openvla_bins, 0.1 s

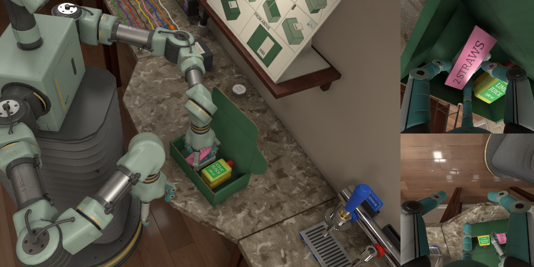R -137 193 1040, -7 63 77, 9 -76 64, 87, tips 0 -52 147, 45 26 147, -44 26 147. L -1 78 1266, -1 64 76, 95 -22 20, 63, tips 0 39 146, 36 -21 147, -33 -18 146. Base. Camera 1075, 7 -63 -77

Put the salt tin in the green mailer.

128 128 128 128 128 128 157 128 128 128 128 128 128 128 128 128 129 122 122 128 128 128 112 128 128 128 128 128 128 128 128 128 128 128 128
